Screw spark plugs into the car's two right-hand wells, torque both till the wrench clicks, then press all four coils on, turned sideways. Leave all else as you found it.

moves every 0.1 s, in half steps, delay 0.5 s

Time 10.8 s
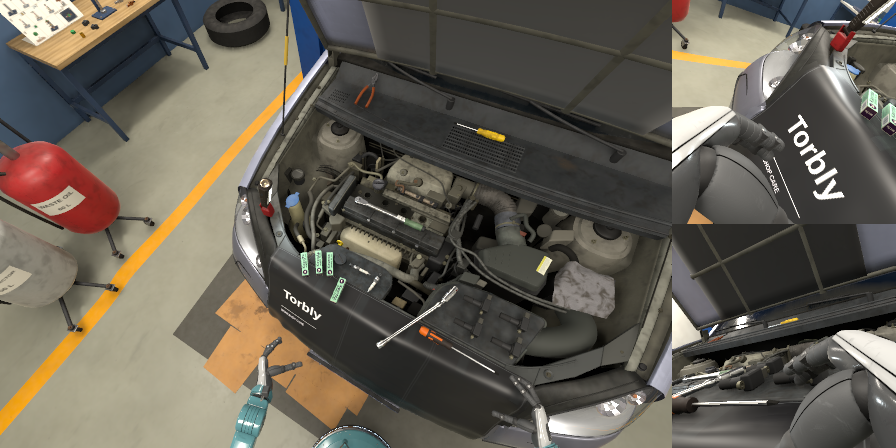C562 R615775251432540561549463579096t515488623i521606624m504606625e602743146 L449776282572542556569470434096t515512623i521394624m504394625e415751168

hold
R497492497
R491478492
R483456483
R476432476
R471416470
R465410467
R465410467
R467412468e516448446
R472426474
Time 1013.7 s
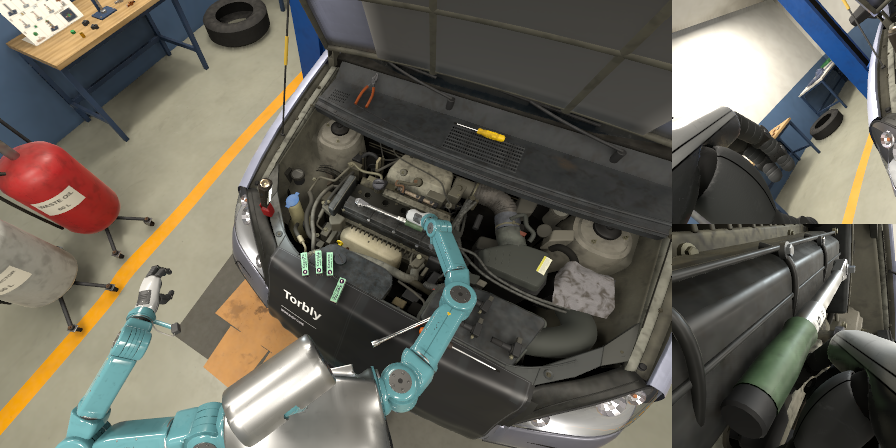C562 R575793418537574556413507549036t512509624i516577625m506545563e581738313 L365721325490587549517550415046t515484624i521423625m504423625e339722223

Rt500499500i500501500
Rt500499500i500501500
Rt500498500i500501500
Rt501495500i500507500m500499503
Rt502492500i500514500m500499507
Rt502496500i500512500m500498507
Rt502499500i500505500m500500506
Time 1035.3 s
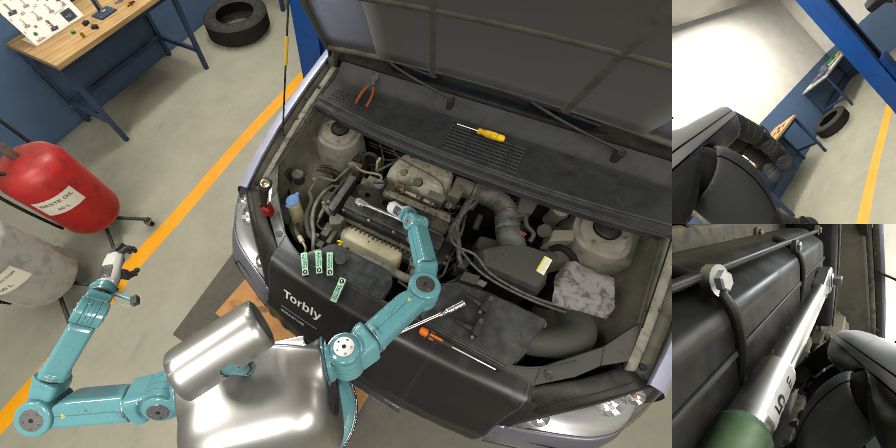C562 R556793429537571560414501552036t508511624i515579625m506545563e557739321 L332721344491586549517550415046t515484624i521423625m504423625e306722243

hold
hold
R499506498
R499508498
R500510497t505534493
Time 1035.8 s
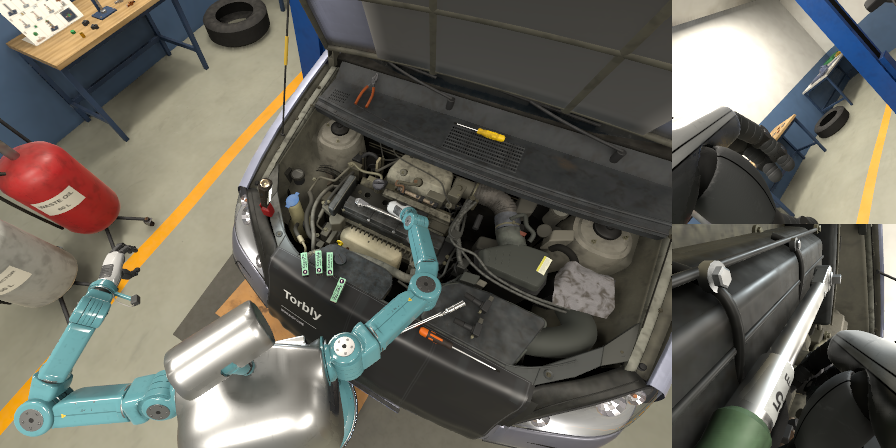C562 R557792429538570560415501552036t511511624i516579625m506545563e557739321 L332721344491587549517550415046t515484624i521423625m504423625e306722243

R500514497500500503500
R500516497
R502516496500500503500
R502518496
R502522496500500503500t510533494
R502524496
hold
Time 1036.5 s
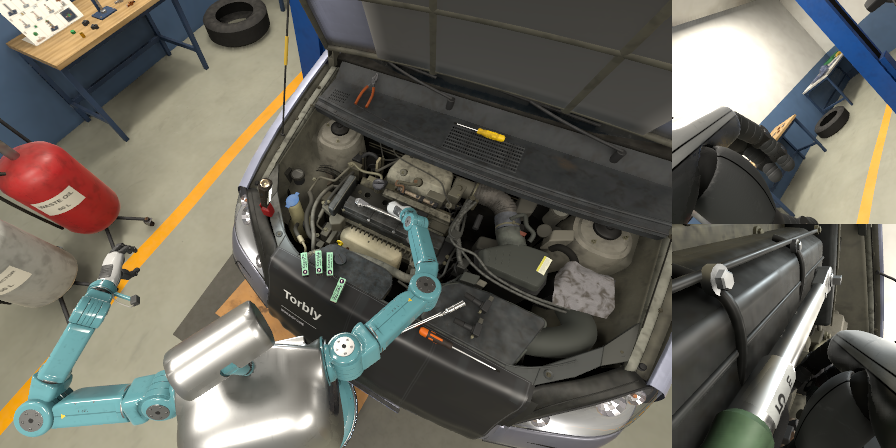C562 R556793429537570561415500552036t509511624i516579625m506545563e557739320 L332721344491586549517550415046t515484624i521423625m504423625e306722243

R503522497
hold
Rt512533494
hold
hold
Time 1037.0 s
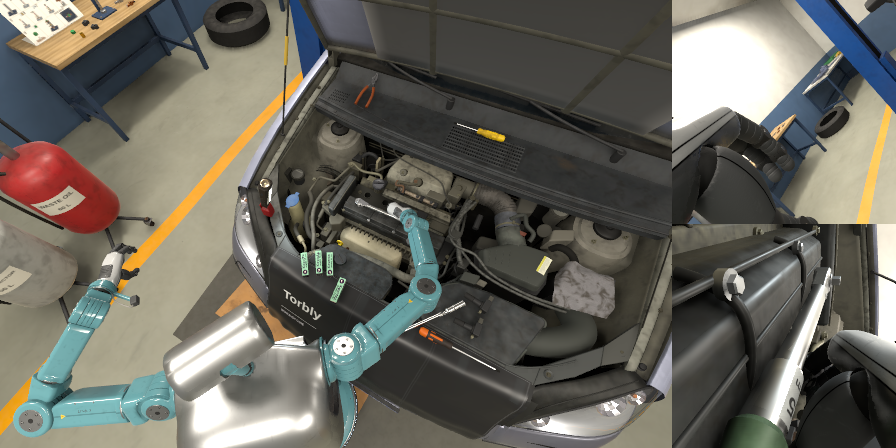C562 R556794428536570562415498552036t506511624i515579625m506545563e558740320 L332721344491586549517550415046t515484624i521423625m504423625e306722243

hold
R502520496497498503500
R502522496
R502524496
R500526497497500503500t513533494
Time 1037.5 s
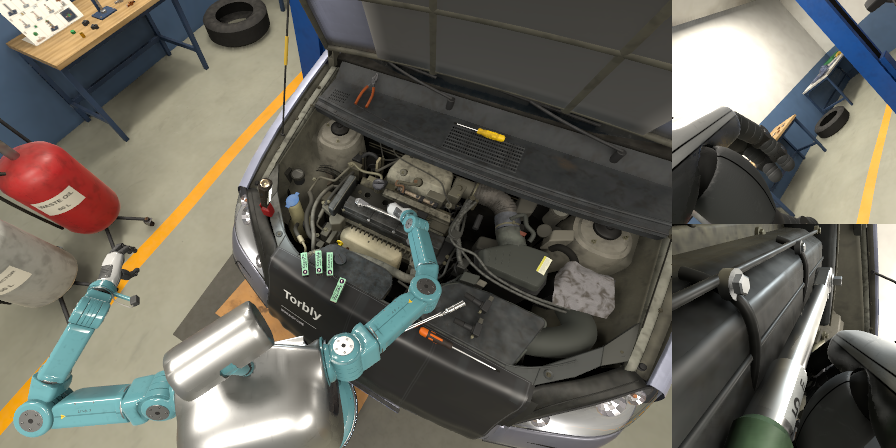C562 R557794428536570562415498552036t507511624i515579625m506545563e558740320 L332721344491586549517550415046t515484624i521423625m504423625e306722243

R500528497t510533494i504468492
hold
hold
R502524496
hold
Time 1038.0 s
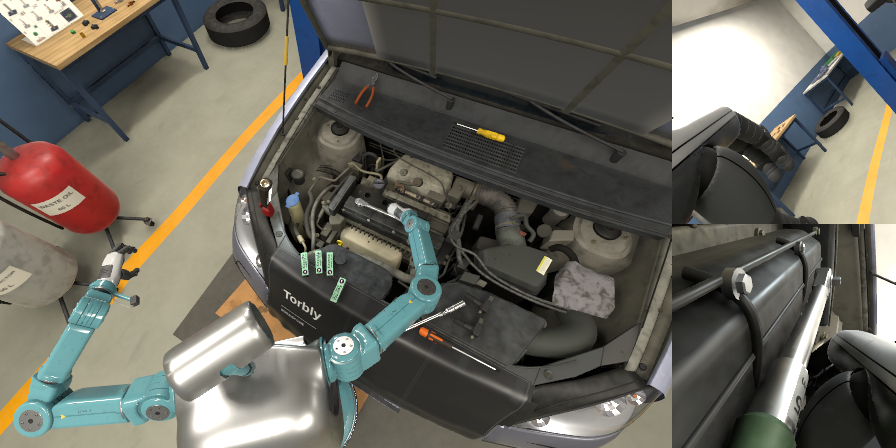C562 R557794428535570563414497552036t507511624i515579625m506545563e558741319 L332721344491586549517550415046t515484624i521423625m504423625e306722243

hold
R502518499495500497500
R500512500493500495500
R500504503493500495500
R498498504493498495500
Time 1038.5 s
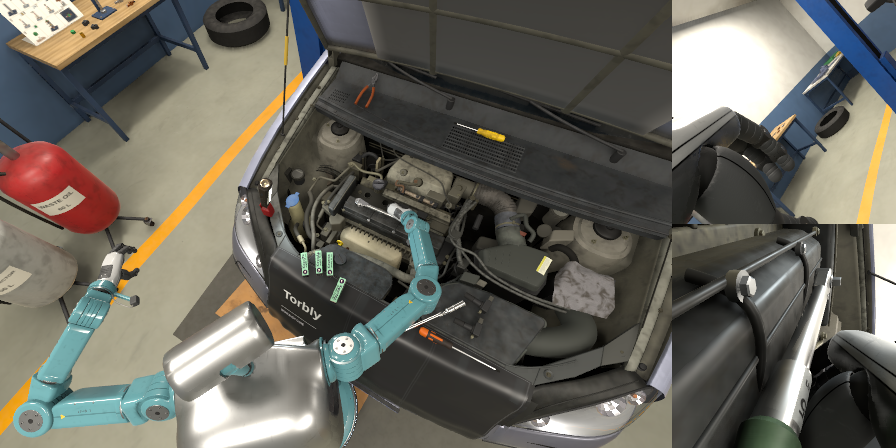C562 R556794428535570563415496552035t505512623i515579625m506545563e558741319 L332721344491586549517550415046t515484624i521423625m504423625e306722243

R498494504495500494500
R498492504496500495500t506533494
R500492503
Rt502534493
hold
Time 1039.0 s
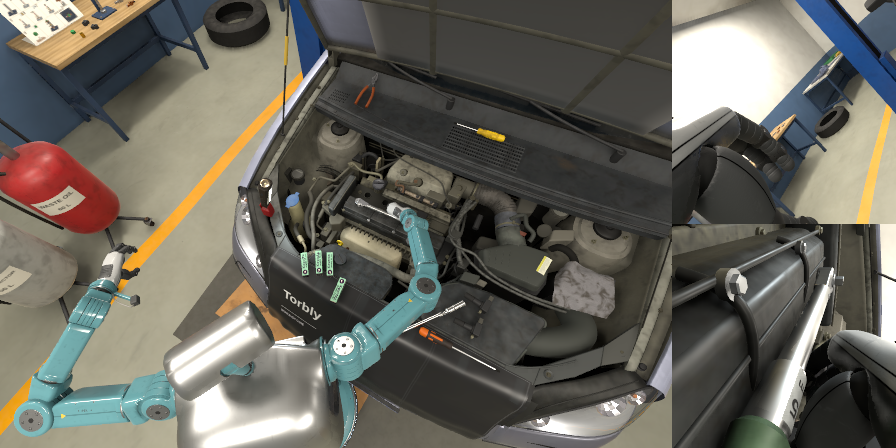C562 R556794429537570561415500552036t508511624i516579625m506545563e557740320 L332721344491587549517550415046t515484624i521423625m504423625e306722243

hold
hold
R499498498t500534493
hold
hold
hold
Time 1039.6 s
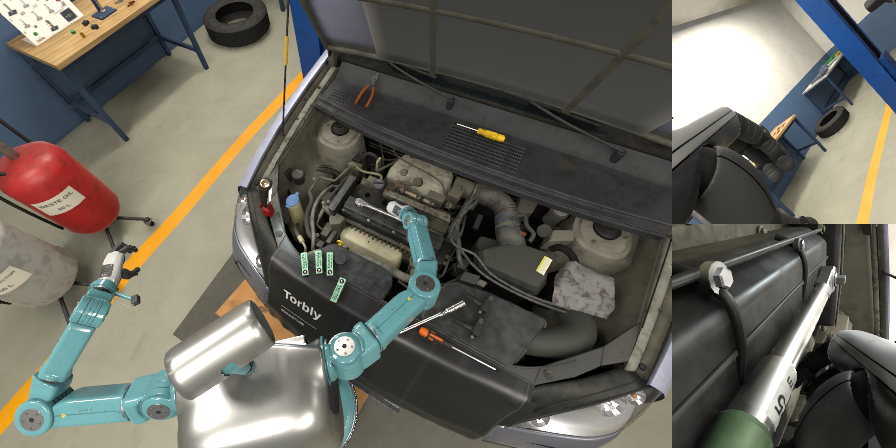C562 R556793429538571559414503552036t512510624i517579625m506545563e557739321 L333721344491587549516550415046t515484624i521423625m504423625e306722243

Rt501531494i502471493
Rt500514499i501487498
Rt500499500i499500500
R500498500t500499500i499501500
Rt499499500i499501500
Rt499499500i500502500
Rt499498500i500503500
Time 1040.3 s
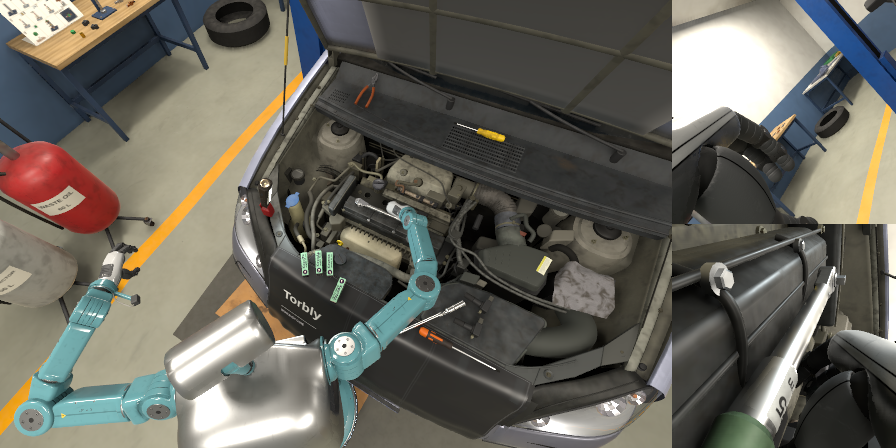C562 R556793429538571559414503552036t510511624i517579625m506545563e557739321 L332721344491587549516550415046t515484624i521423625m504423625e306722243

Rt502495500i499509500m500499505
Rt504496500m500498507
Rt504499500i499504500m500498508
Rm500500506
Rm500500504
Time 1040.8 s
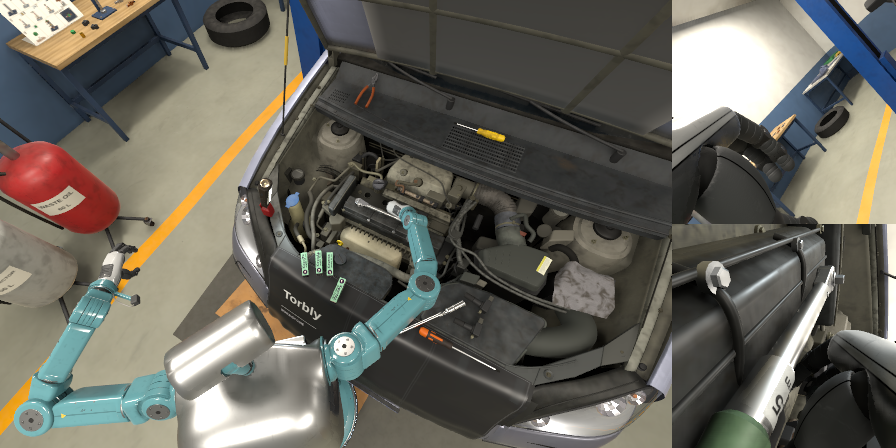C562 R556793429538571560414503552042t510506624i517582625m506545563e557739321 L332721344491587549517550415046t515484624i521423625m504423625e306722243

Rt501501500
hold
Rm500500501
Rt501499500i500501500
R500492500t501498500i499502500
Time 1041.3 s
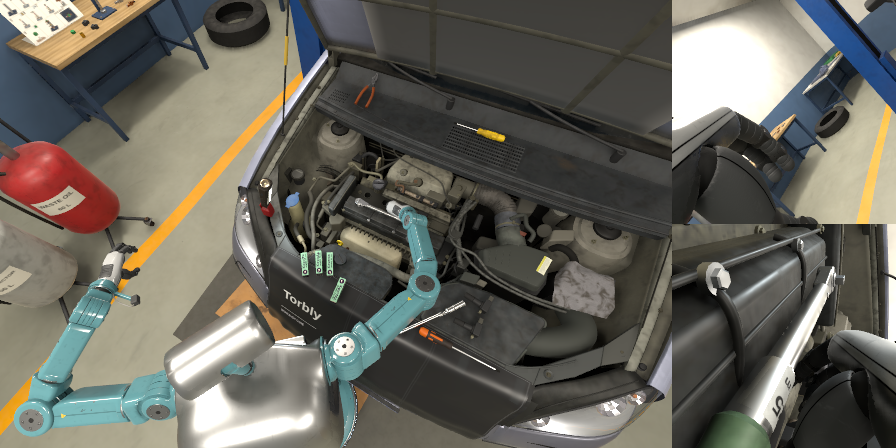C562 R556793429538571560414503552048t514503624i516590626m506543572e557739321 L332721344491587549517550415046t515484624i521423625m504423625e306722243

R499480498
R499456496500502503500
R499430490498506507500
R503408479496510514500
R509394465496516522500
R525400444495522531500
R542420423493528541500
R559440406491534548500
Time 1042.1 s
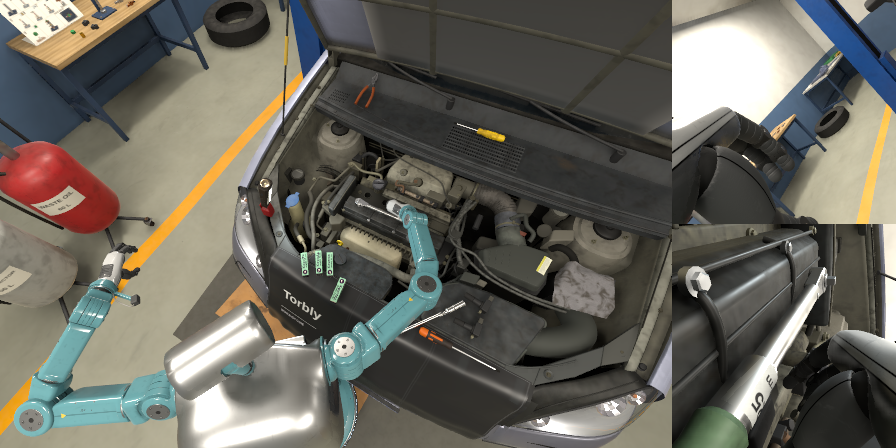C562 R556788429538571559415502552050t515502624i515591626m506543574e558737320 L332721344491587549517550415046t515484624i521423625m504423625e306722243

R568456395491536550500
R574464387489538552500
R577466385491538553500e524490397
R577466385491538553500
R577468385489538555500
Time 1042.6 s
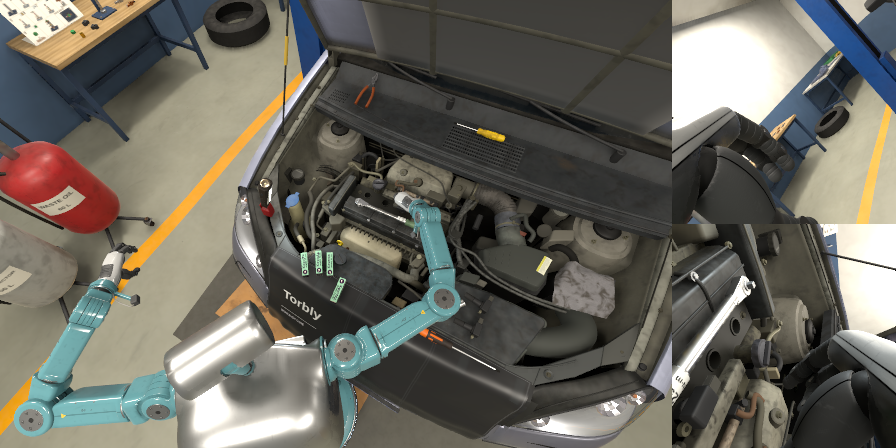C562 R561764417530581550426487566050t515502624i515591626m506543574e567728307 L332721344491587549516550415046t515484624i521423625m504423625e306722243

R577472385489536552500
R577480385489536552500
R577496385489538552500
R577512385491536550500
R577524382491536550500
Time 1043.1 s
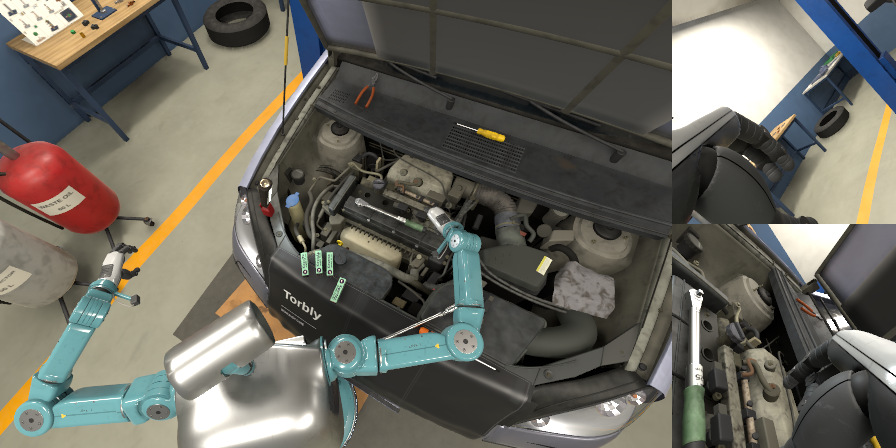C562 R579754387504593537465467587050t515502624i515591626m506543574e574724280 L332721344491587549517550415046t515484624i521423625m504423625e306723243

R577530382490536549500
R577534382490536549500
R576534383491536548500
R567536394490532543500e496532493
R555536412492526536500e501530507
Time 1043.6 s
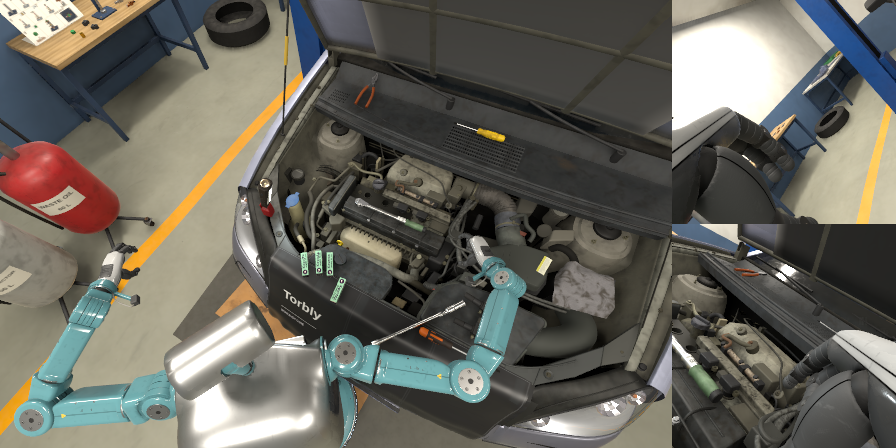C562 R598751356471590533512469594050t515502624i515591626m506543574e573724258 L332721344491587549516550415046t515484624i521423625m504423625e306723243

R536532441495518525500
R521522469496508511500
R506514489498502504500
R502506499498500501500
hold
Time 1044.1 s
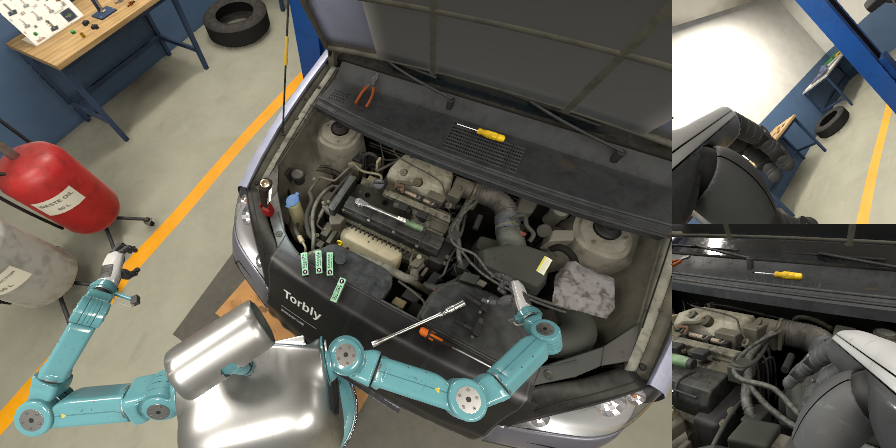C562 R617759326446574540551491586050t515502624i515591626m506543574e570729250 L332721344491587549516550415046t515484624i521423625m504423625e306723243

hold
R498508501500500500500
R495518504501500502500
R494528505503500503500
R491534505503498503500
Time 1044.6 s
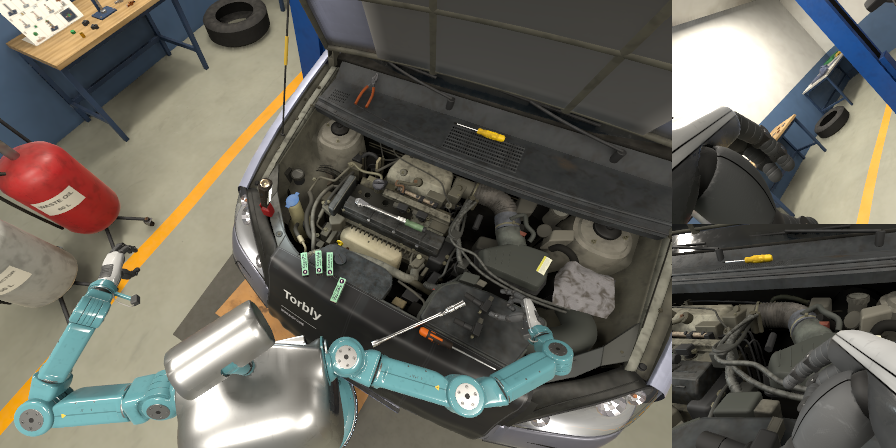C562 R622764318441568543559500581050t515502624i515591626m506543574e571732252 L332721344491587549517550415046t515484624i521423625m504423625e306722243

R493536504501498504500
R494532502
R495528504
R497524503
R498516501
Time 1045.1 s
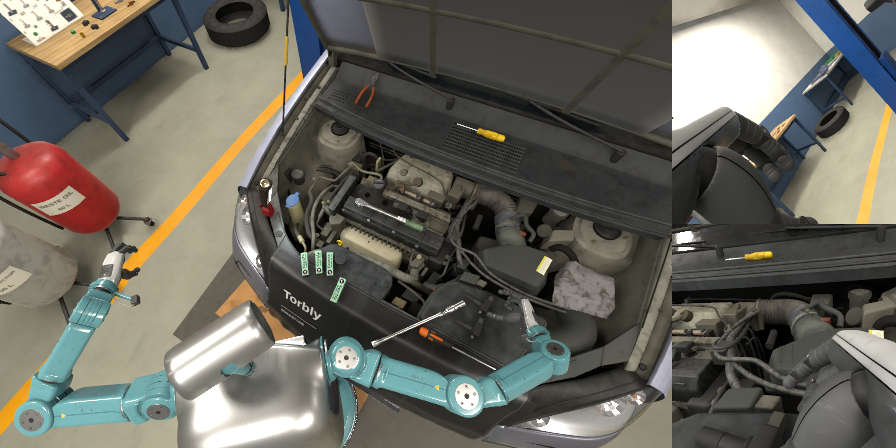C562 R621767318440567544559500581050t515502624i515591626m506543574e571734252 L332721344491587549516550415046t515484624i521423625m504423625e306722243

R498510501
R500506500
R500502500
hold
hold
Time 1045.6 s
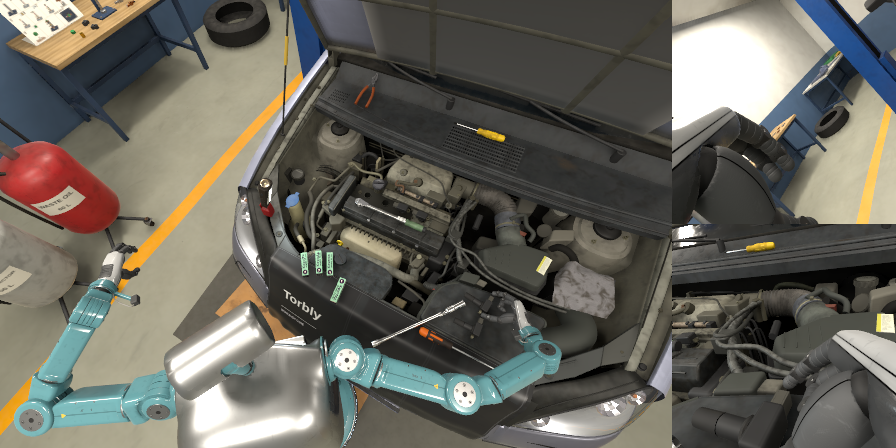C562 R619775319438565544558500582050t515502624i515591626m506543574e570738253 L332721344491587549517550415046t515484624i521423625m504423625e306722243

Rt500504500i501498500
Rt500506500i501496500
Ri500496500
Rt500505500i500496500
Rt500505500i500496500
Rt500499500i500496500
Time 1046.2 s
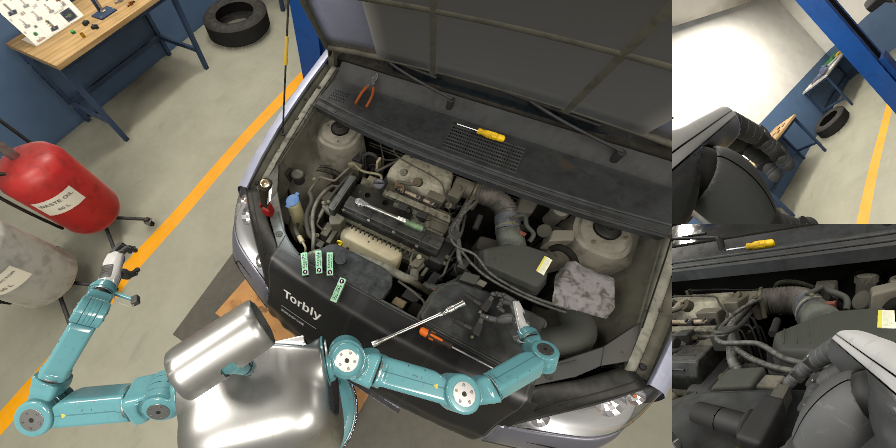C562 R619777319438565544558500582050t515502624i515591626m506543574e570739253 L332721344491587549517550415046t515484624i521423625m504423625e306722243

Rt500498500i500495500
Rt500505500i500495500
Rt501519498i501484498m500500497
Rt502532495i503473495
Rt502535493i503469493m500500497
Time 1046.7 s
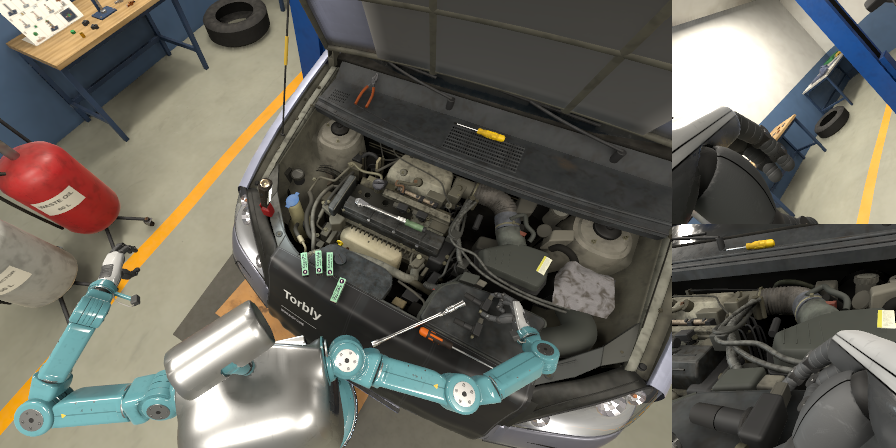C562 R619777319438565544558500582040t515509624i515585626m506543574e570739253 L332721344491587549517550415046t515484624i521423625m504423625e306722243

Rt502536492i503467492m500500497
Rm500500497
Rt503535492m500500497
Rm500500497
R500498500
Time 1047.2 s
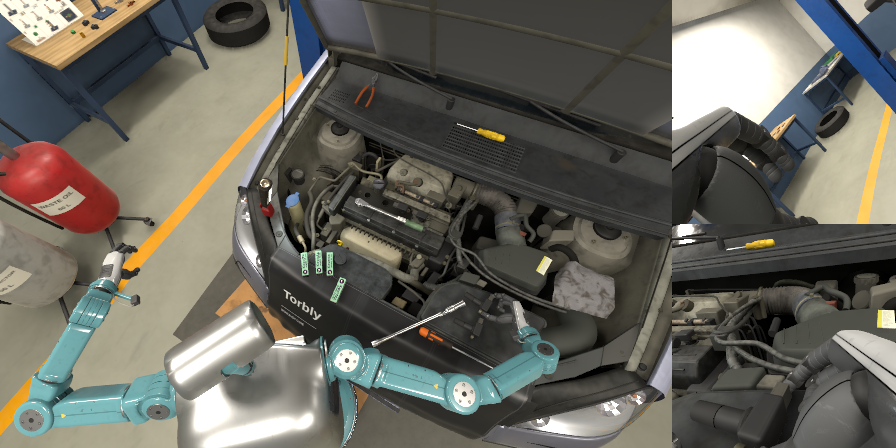C562 R619777319438565543558500582036t515511624i516581625m506543572e570739253 L332721344491587549517550415046t515484624i521423625m504423625e306722243

R500490500m500500497
R500478500502500499500
R497450503502498496500
R491426508503494492500m500501498
R480412523504486483500
R467412542505480475500
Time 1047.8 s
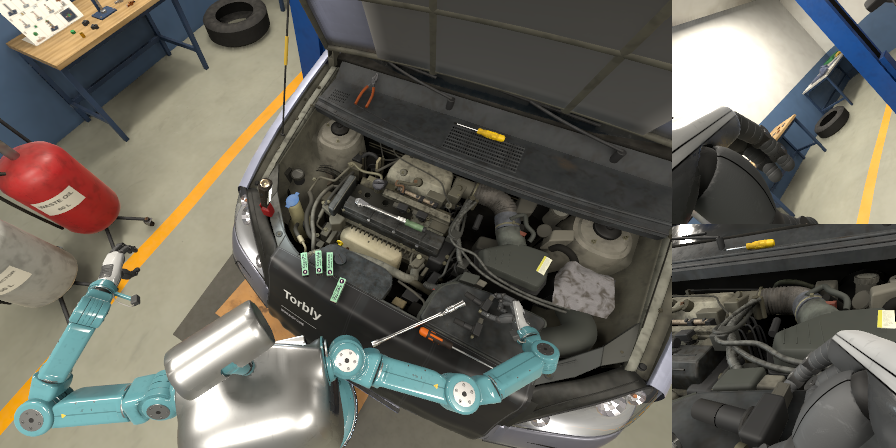C562 R619777319438566543558500582035t515512624i515581625m506543567e570739253 L332721344491587549517550415046t515484624i521423625m504423625e306722243

R450428568507474465500
R436450588507468459500
R428468603510466457500
R425478611510466454500
R422480614510464454500
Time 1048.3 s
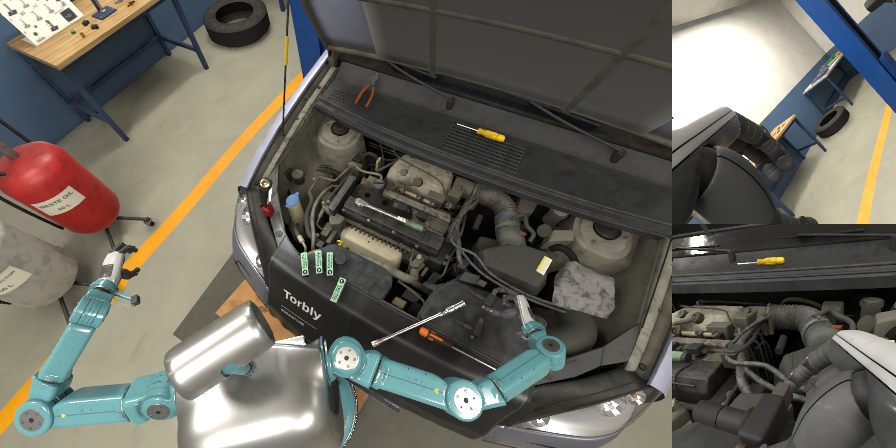C562 R617763321441569542554495584035t515512624i515581625m506544563e570733250 L332721344491587549517550415046t515484624i521423625m504423625e306722243

R420480612510464454500
R420480612510464454500
R420482612510466454500
R420482612510466454500
R422482611509464452500
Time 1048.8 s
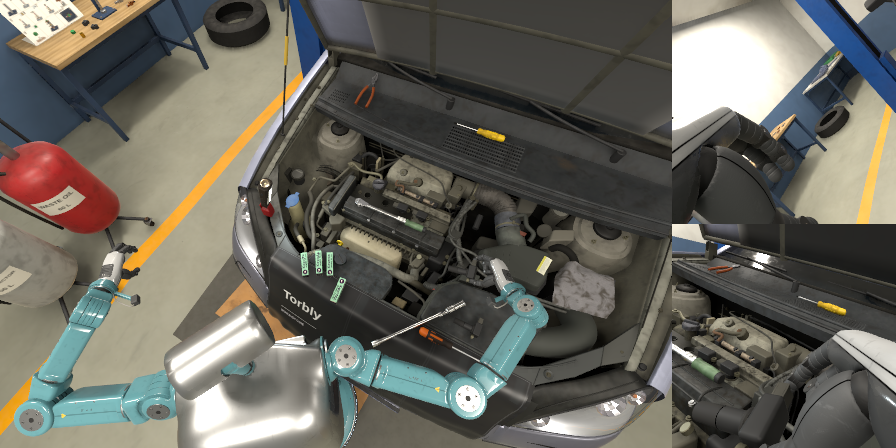C562 R602751344460586533522475594036t515512624i515581625m506544563e571729253 L332721344491587549517550415046t515484624i521423625m504423625e306722243

R420484610509464452500
R420490610510466454500
R422500608510468457500
R423512607508468458500
R423524607508470458500
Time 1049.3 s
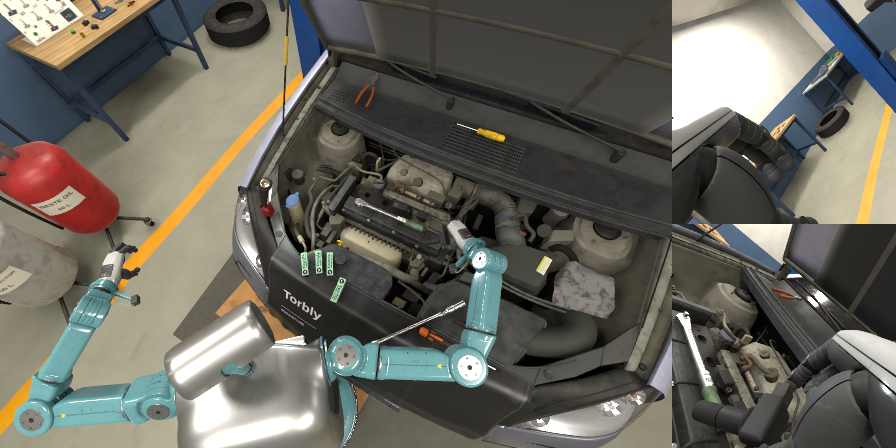C562 R582747374489594532478467592036t515512624i515581625m506544563e574726271 L332721344491587549517550415046t515484624i521423625m504423625e306722243

R426532607508470458500
R425536606510470460500e447502600
R428538603508472461500e437500598
R437540592507474465500e433504588
R448548577506480471500e439512570
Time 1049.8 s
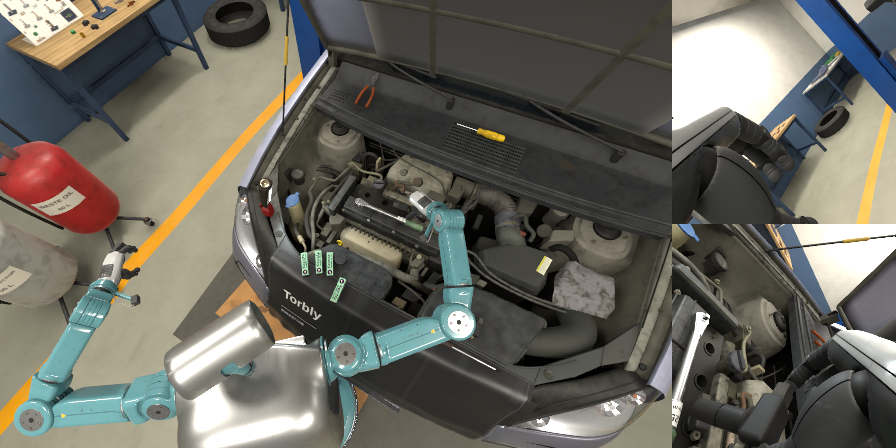C562 R562746403516590540439478576035t515512624i515581625m506544563e570724299 L332721344491587549517550415046t515484624i521423625m504423625e306722243

R467556550504488480500
R484562527502494490500
R498564513
R500562506
R500552503
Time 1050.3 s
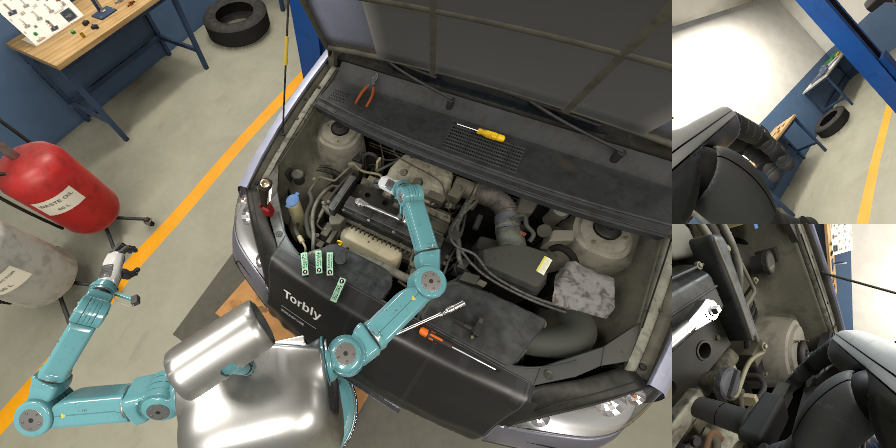C562 R543755431534578552417499555035t516512624i515581625m506544563e555725325 L332722344491587549517550415046t515484624i521423625m504423625e306722243

R501542502
R500528500t500534492m500501499
R500516500
R500506500502498499500
hold
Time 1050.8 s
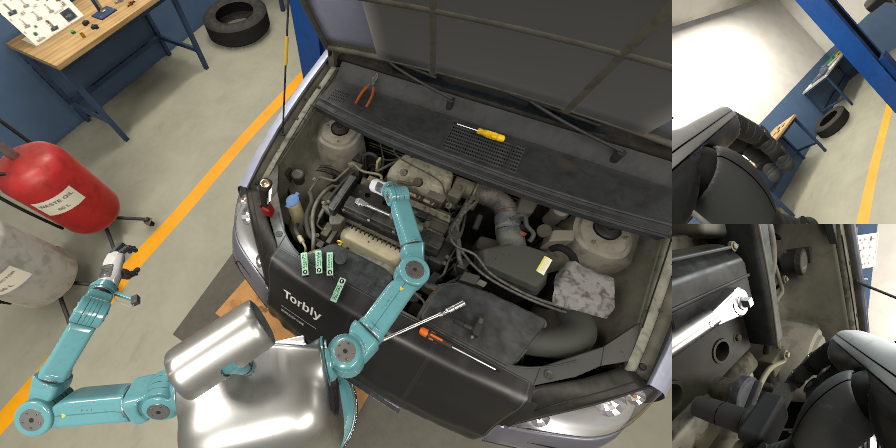C562 R538771439538574556414506550035t516512624i515581625m506544563e548731332 L332721344491587549516550415046t515484624i521423625m504423625e306722243

R499498498500500500500
hold
hold
hold
R502500499
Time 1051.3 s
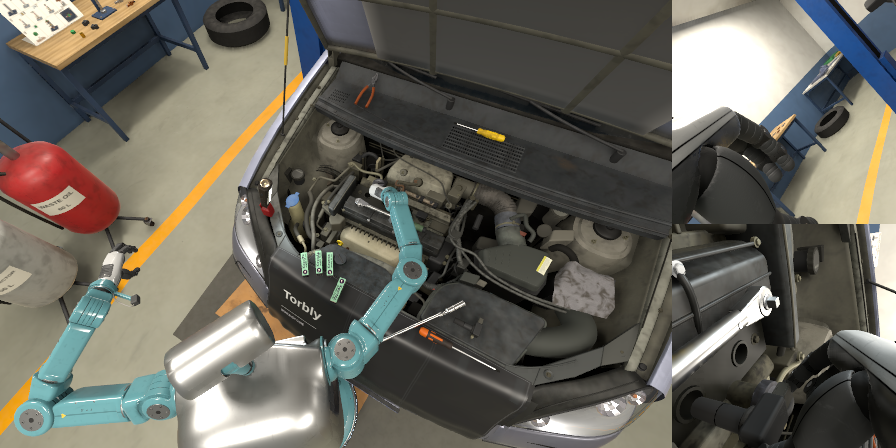C562 R538778440538573557413506550036t515512624i515581625m506545562e547735332 L332721344491587549517550415046t515484624i521423625m504423625e306722243

R502504499
R500508500
R500510500
R500510500
R500510500
R500510500
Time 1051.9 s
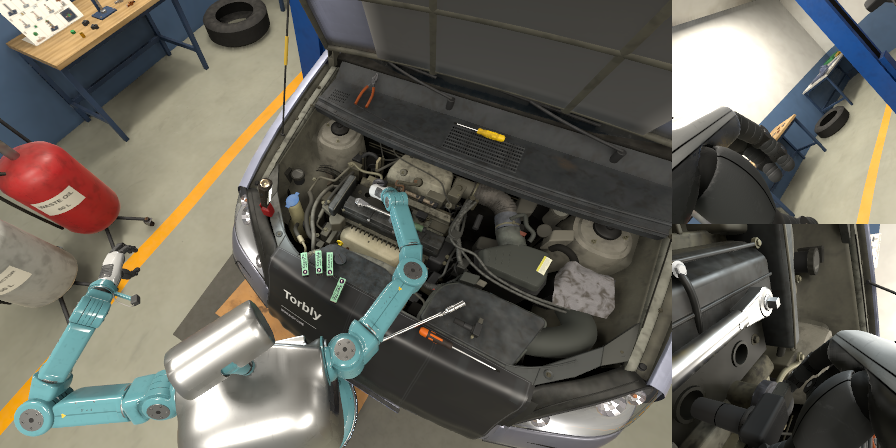C562 R538778440538573557413506550036t515512624i515581625m506545562e547735332 L332721344491587549517550415046t515484624i521423625m504423625e306722243

R500510500
R500508500
R500508500
R500510500
R500510500
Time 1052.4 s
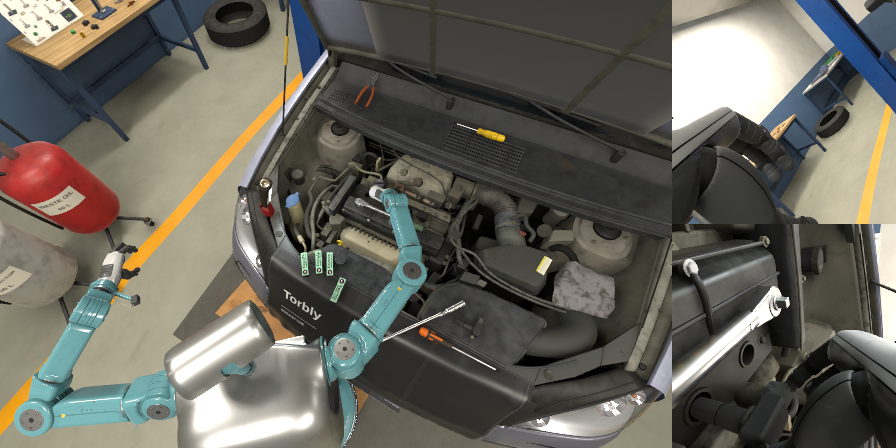C562 R538781440538573557414506550036t515512624i515581625m506545562e547736332 L332721344491587549517550415046t515484624i521423625m504423625e306722243

R500510500
R500508500
R500508500
R500510500
R499510498
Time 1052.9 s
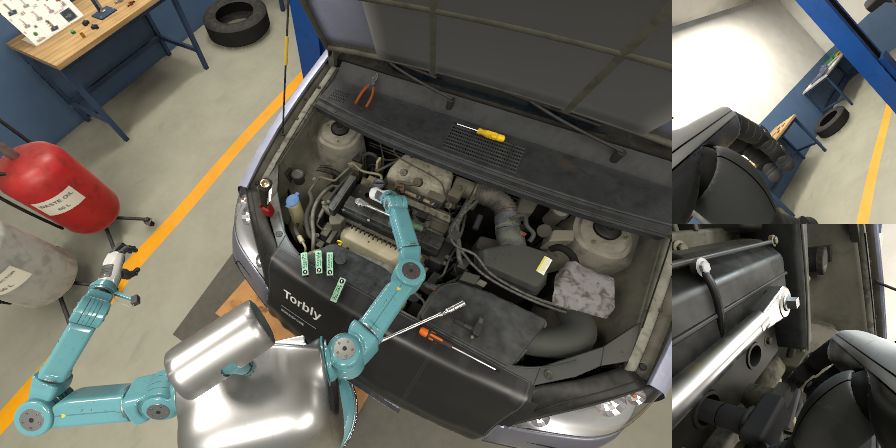C562 R538784440538573557413506550036t515512624i515581625m506545562e546737332 L332721344491587549516550415046t515484624i521423625m504423625e306722243

R499510498
R500508500
R500508500
R498506501
hold
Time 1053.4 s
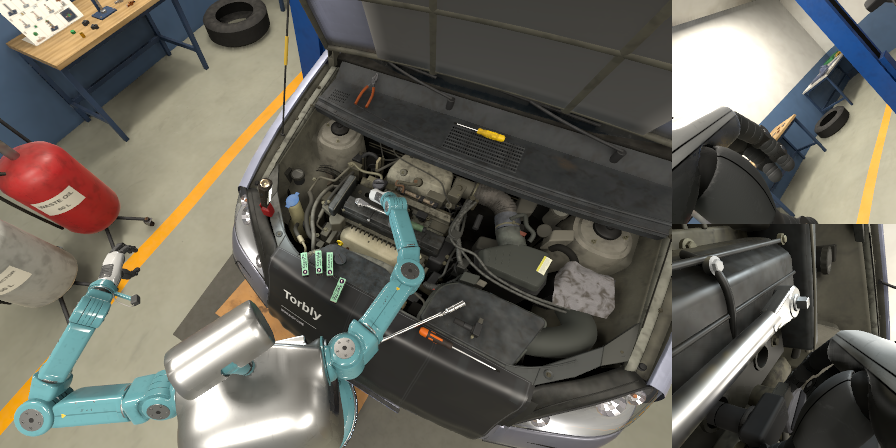C562 R539787440538573557413506550036t515512624i515581625m506545562e546738332 L332721344491587549516550415046t515484624i521423625m504423625e306722243

hold
hold
hold
hold
R502502499
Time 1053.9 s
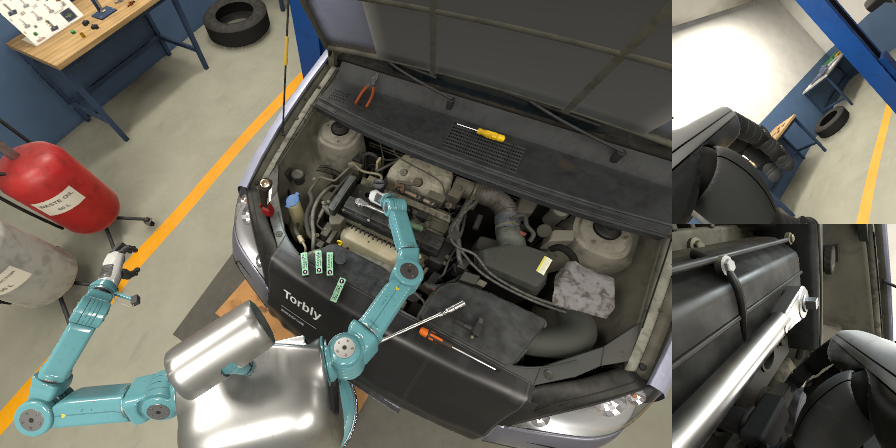C562 R538789440538573557414506550036t514512624i515581625m506545562e545740332 L332721344491587549517550415046t515484624i521423625m504423625e306722243

R502506499
R502510499501500502500
R502512499
R502514499500500503500
R502516499
R500518497500500503500
R502520496501500502500t506534492
R502520496503500503500
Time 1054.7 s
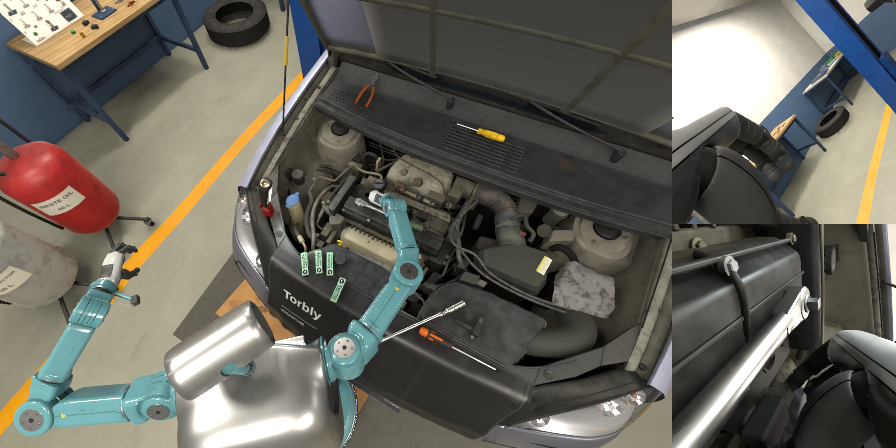C562 R538789440537573557413505550036t513512624i515581625m506545562e545740332 L332721344491587549517550415046t515484624i521423625m504423625e306722243

R502522496501500504500
R502524496
R502526496498500504500t510534492e499506498
R502528496e499506498
R503528497500500503500e499510498
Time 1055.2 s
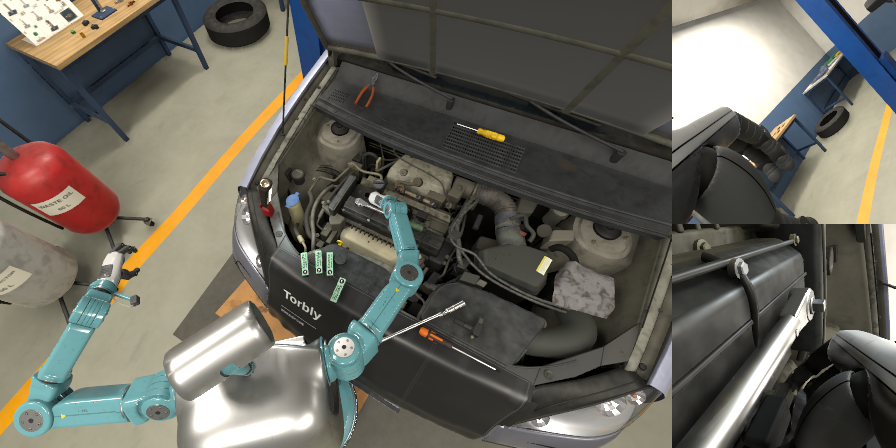C562 R538791439536573558413502550035t510512624i514581625m506545562e546742332 L332721344491587549517550415046t515484624i521423625m504423625e306722243

R502528496500500503500t512534493
R502528496498500504500
hold
Rt509535493
hold
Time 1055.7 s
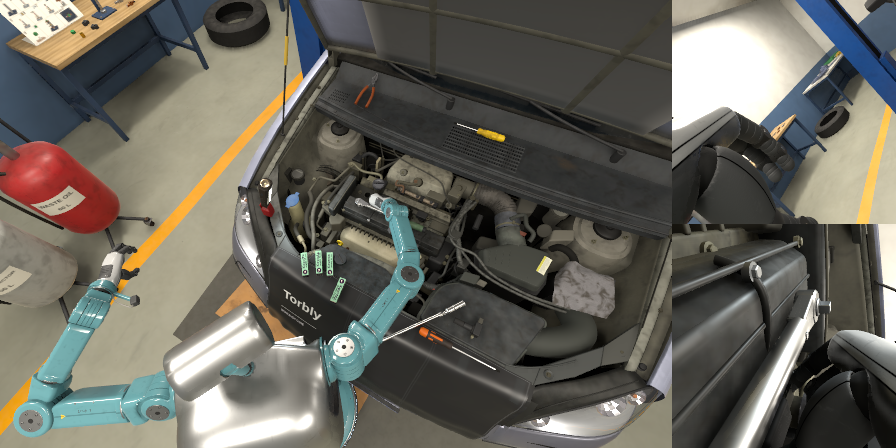C562 R538793439534573560413499550036t509512624i514581625m506545562e546743331 L332721344491586549517550415046t515484624i521423625m504423625e306722243

hold
R502522496
hold
hold
R502516499496500498500
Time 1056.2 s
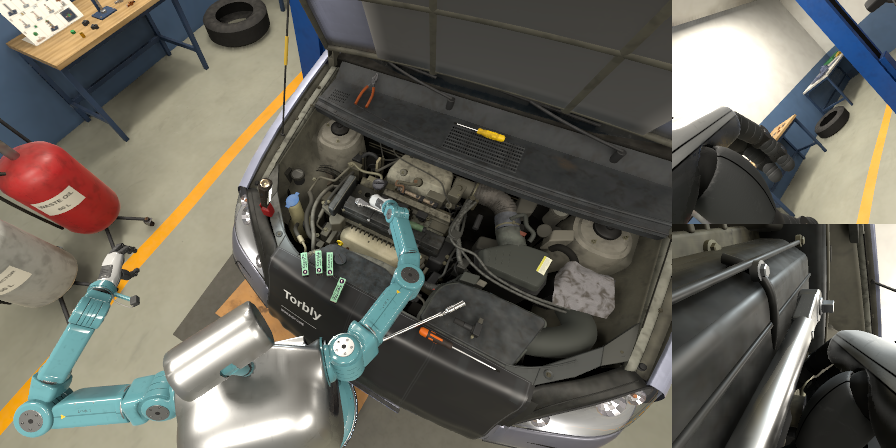C562 R538794439533572561414497550035t507512624i514581625m506545562e547744330 L332721344491586549517550415046t515484624i521423625m504423625e306722243

R501508502493500495500
R501502504493500495500
R501494504495500494500
R498490504495500494500
R498488504496500495500
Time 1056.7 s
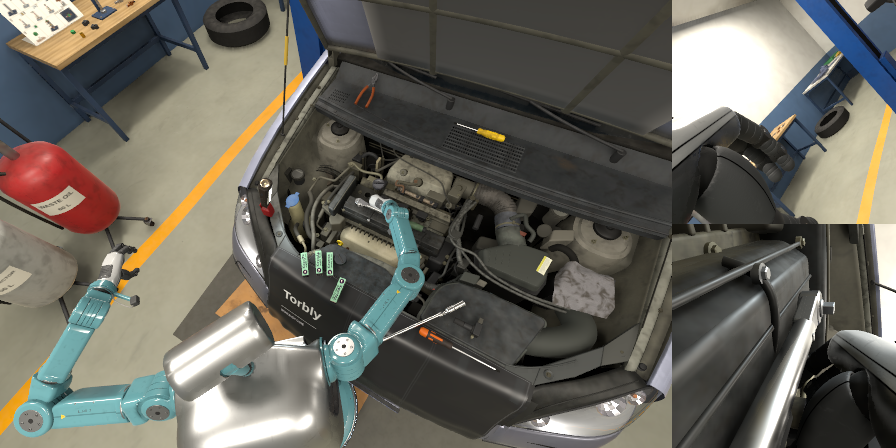C562 R538794439532572561414496550035t506513623i514581625m506545562e547744330 L332721344491586549517550415046t515484624i521423625m504423625e306722243

hold
R498490501t502535492
hold
hold
Rt499535491
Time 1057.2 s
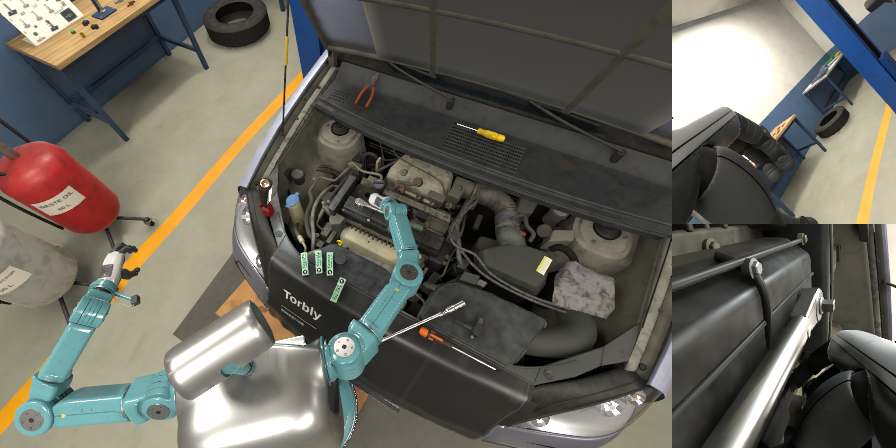C562 R538793439536573558414503550036t513512624i515581625m506545562e545741332 L332721344491587549516550415046t515484624i521423625m504423625e306723243

hold
hold
R499496498500500500500
hold
hold
Rt499535492
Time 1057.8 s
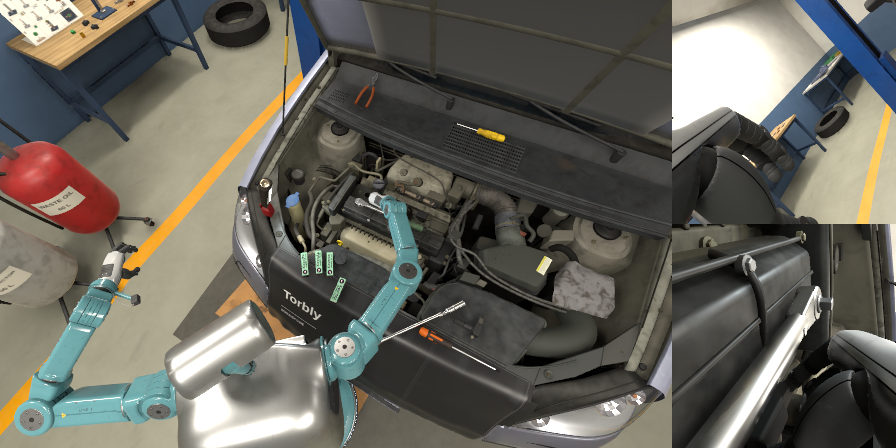C562 R538793440537574557414504550036t514512624i516580625m506545562e545741332 L333721344491587549516550415046t515484624i521423625m504423625e306722243

R499496498t499522497i502480497
Rt500504500i500496500
Rt501499500i500501500
Rt500499500i499502500
Rt499500500
Rt499499500i500502500
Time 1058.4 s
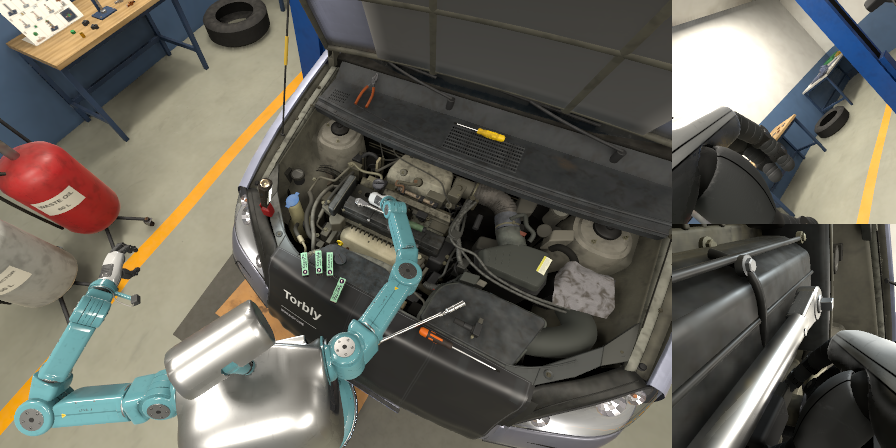C562 R538793440536574557414504550036t513512624i516581625m506545562e545741333 L333721344491587549516550415046t515484624i521423625m504423625e306722243

Rt500494499i500506500m500499503
Rt501493500i500509500m500499506
R502504499t501496500i499506500m500500507
Rt501500500i499500500m500500506
Rt501502500i500498500m500499505
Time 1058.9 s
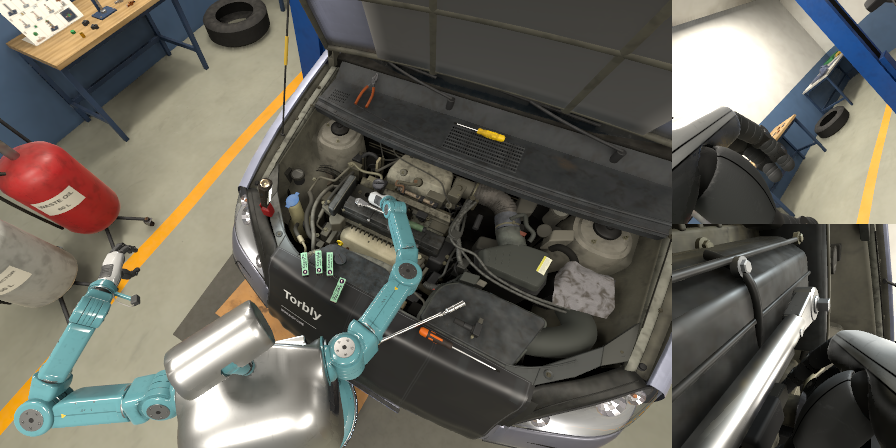C562 R538792440537574557414504550042t514508624i515584625m506545562e545741333 L332721344491587549517550415046t515484624i521423625m504423625e306722243

R500500500t501502500m500499504
hold
Ri500499500m500500502
hold
R500496500t500496500i500503500
